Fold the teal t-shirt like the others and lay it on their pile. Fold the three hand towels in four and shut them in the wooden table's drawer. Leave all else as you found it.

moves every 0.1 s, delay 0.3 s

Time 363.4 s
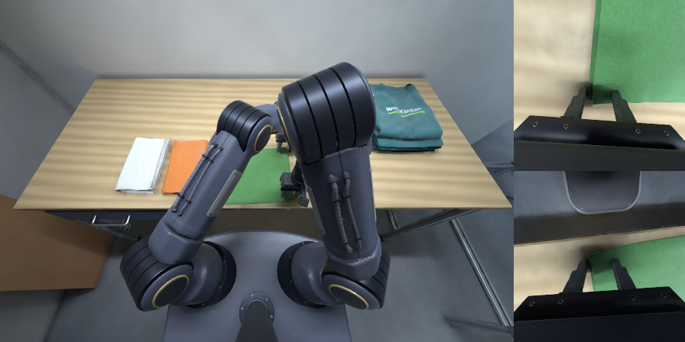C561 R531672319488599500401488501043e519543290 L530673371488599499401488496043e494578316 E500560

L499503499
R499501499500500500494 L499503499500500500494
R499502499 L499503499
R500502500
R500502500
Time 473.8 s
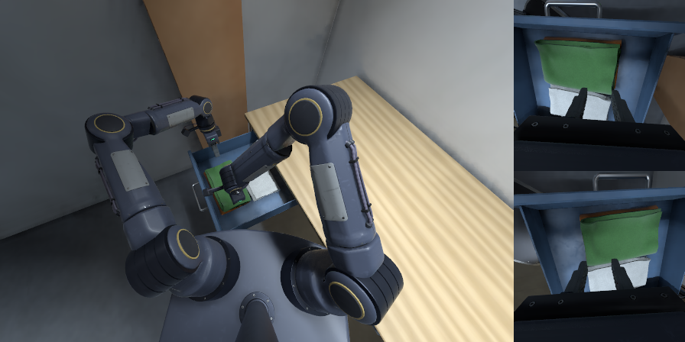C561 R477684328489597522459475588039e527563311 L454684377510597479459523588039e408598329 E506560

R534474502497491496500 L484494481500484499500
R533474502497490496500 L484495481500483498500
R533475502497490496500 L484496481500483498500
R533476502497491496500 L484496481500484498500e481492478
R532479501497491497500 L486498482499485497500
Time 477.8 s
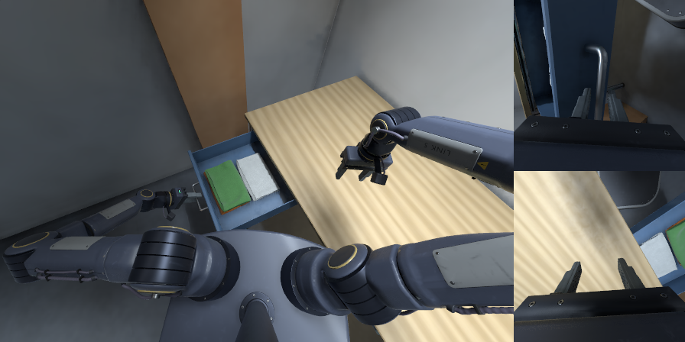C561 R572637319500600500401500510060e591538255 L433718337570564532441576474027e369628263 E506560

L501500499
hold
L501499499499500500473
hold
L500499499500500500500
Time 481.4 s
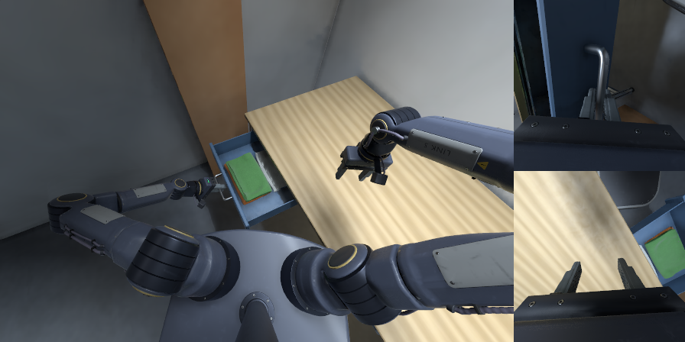C561 R572637319500600500401500510060e590538255 L461719350569565532441576472012e375631291 E506560

L522500508
L522500508
L522500508
L522500508
L522500508
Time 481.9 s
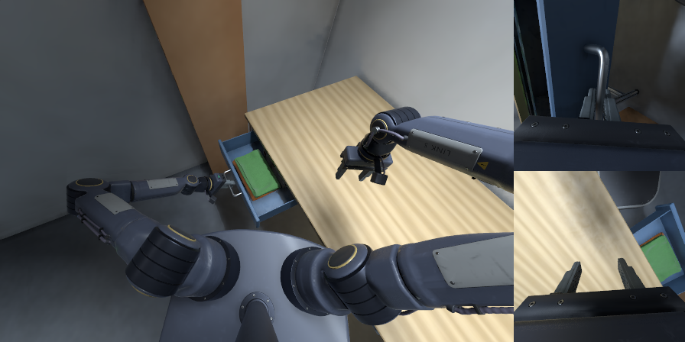C561 R572637319500600500401500510060e590538254 L471719355569565532441576472012e381630302 E506560

L522500508500500500500
L522500508
L522500508
L522500508
L521500507
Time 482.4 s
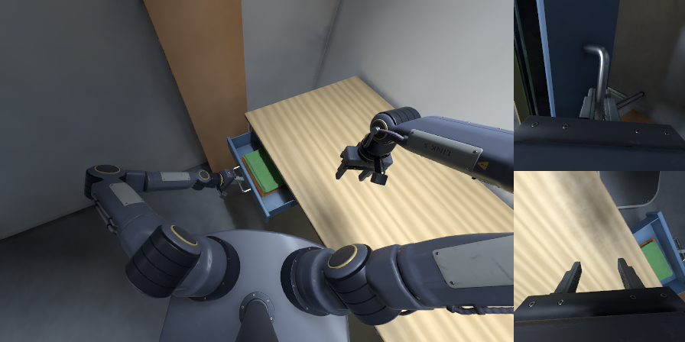C561 R572637319500600500401500510060e590538254 L483719360569565532441576472012e389630313 E506560

L521500507
L522500507
L523500508
L522500507
L522500507
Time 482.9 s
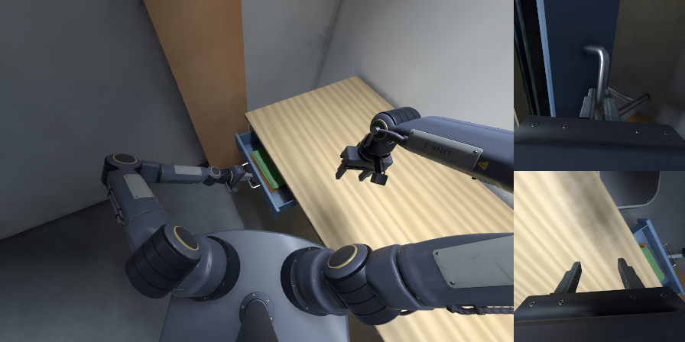C561 R572637319500600500401500510060e590538254 L494719365569565532441576472012e398630322 E506560

L522500507
L520500506
L515500504
L510500501
hold
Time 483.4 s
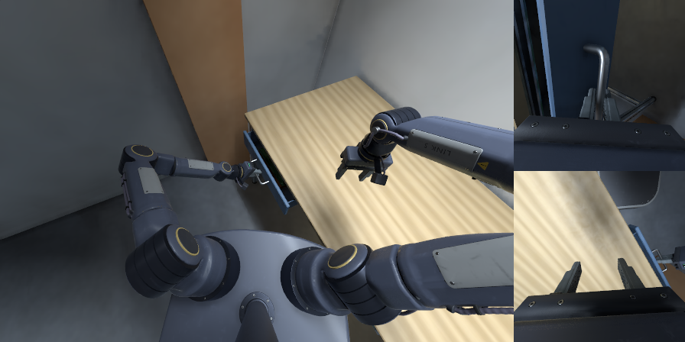C561 R572637319500600500401500510060e590538254 L504719370569565532441576472012e408629330 E506560

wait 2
L503500498
L504500498
L505500499
L506500499
L506500499
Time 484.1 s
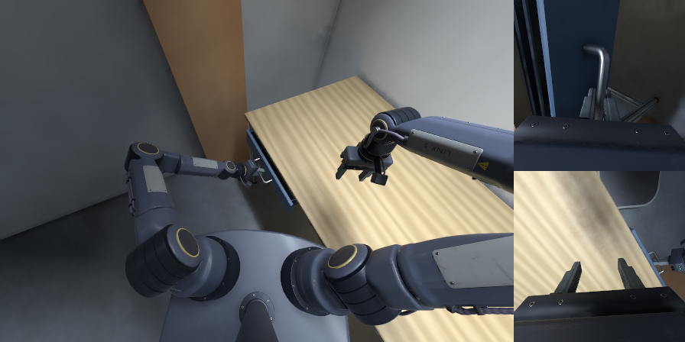C561 R572637319500600500401500510060e590537254 L508719371569565532441576472012e412629332 E506560

L506500499
L506500499
L506500499
L506500499
L506500499
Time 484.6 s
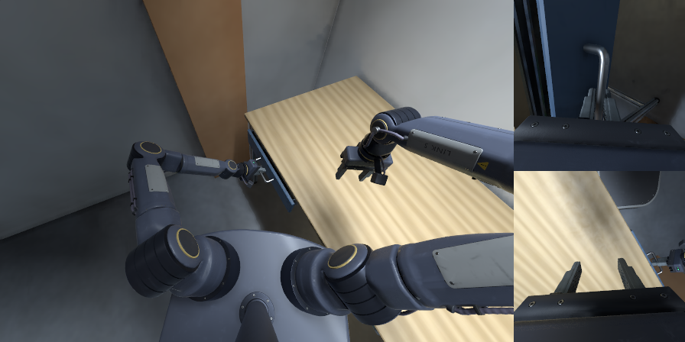C561 R572637319500600500401500510060e590537254 L509719372569565532441576472012e414629333 E506560

L506500499
L505499499
L505499499
L506499499
L506499499
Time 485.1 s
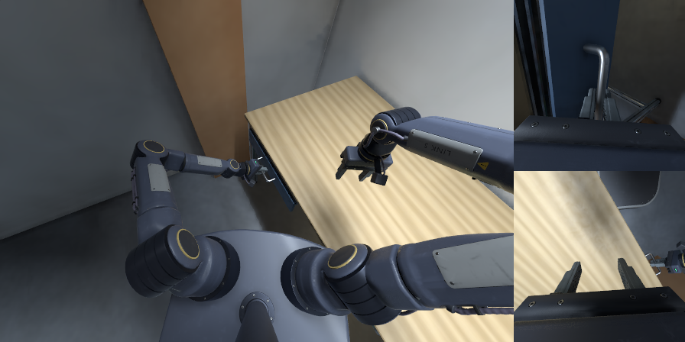C561 R572637319500600500401500510060e590537254 L512719373569565532441576472012e416629334 E506560

L506499499
L506499499
L506499499
L500499499500500500500
hold
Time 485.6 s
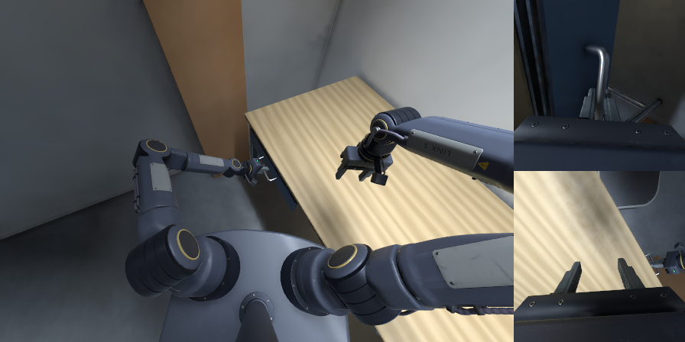C561 R572637319500600500401500510060e590537254 L513719374569565532441576472012e418629335 E506560

hold
hold
hold
L501499499500500500515
hold
hold
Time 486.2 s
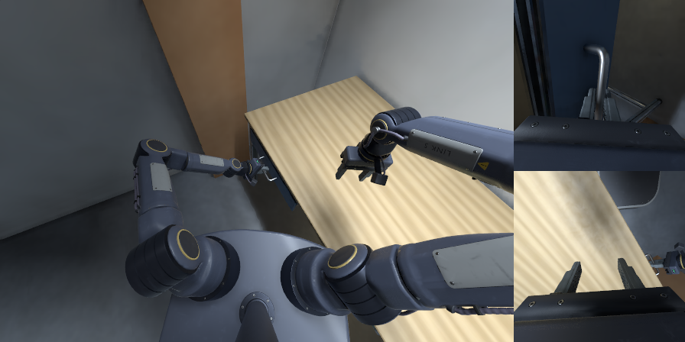C561 R572637319500600500401500510060e590537254 L513719374569565532441576472012e418629335 E506560

hold
hold
hold
L499500500
hold
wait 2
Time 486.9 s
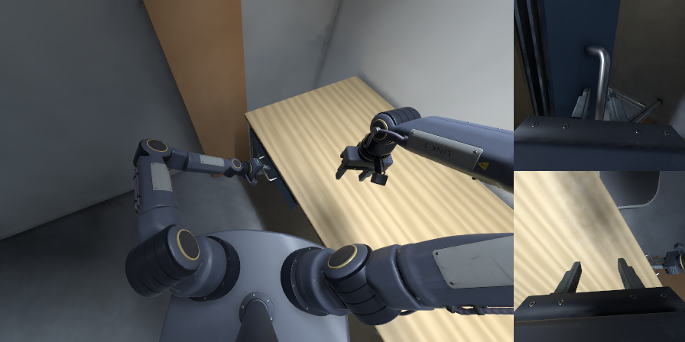C561 R572637319500600500401500510060e590537254 L514719374569565532441576472027e418629335 E506560

L495495497
L490490495
L483483492
L479479489500500500533
L476477489500501503500
L476477489499503506500
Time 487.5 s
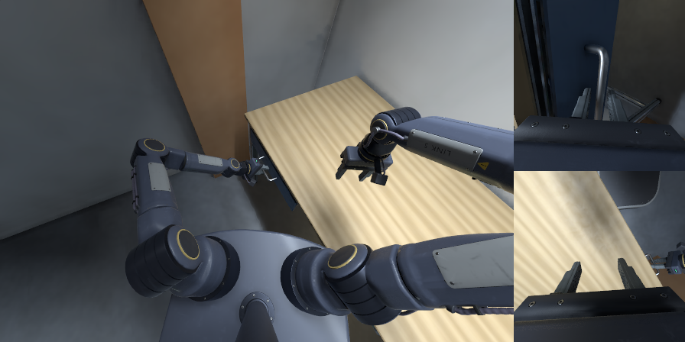C561 R572637319500600500401500510060e590537254 L511717373569565532441576472027e416627334 E506560

L476476489499503508500
L477477489499503508500
L477477489499503508500
L477477489499504509500
L477475490498504510500
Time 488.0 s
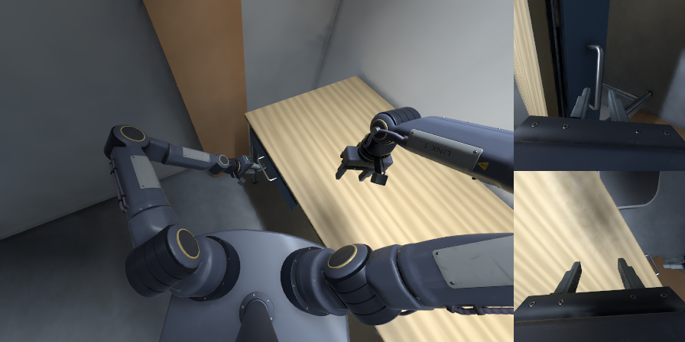C561 R572637319500600500401500510060e590538254 L499706368564570530435571473036e410608332 E506560

L477474491498504510500
L479474491498505511500
L479473490498505511500
L480472491497505511500
L479473491497505512500
